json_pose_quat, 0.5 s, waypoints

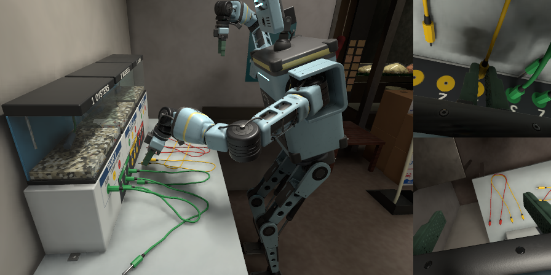R 295 -316 401, 0 0 -100, 0 100 0, 110. L 640 215 47, 49 1 -87, -1 100 1, 11. Base. Camera 479 1061 545, -8 -90 -42, -100 7 3
{"right": {"position": [0.295, -0.316, 0.401], "rotation": [0.000, 0.000, -1.000, 0.000], "gripper": 0.110}, "left": {"position": [0.640, 0.215, 0.047], "rotation": [0.254, -0.004, 0.967, 0.005], "gripper": 0.011}, "base": [0.000, 0.000, 0.000]}

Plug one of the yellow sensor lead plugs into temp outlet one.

{"right": {"position": [0.295, -0.315, 0.401]}, "left": {"position": [0.646, 0.215, 0.050], "rotation": [0.256, -0.004, 0.967, 0.005], "gripper": 0.000}, "base": [0.000, 0.000, -0.001]}
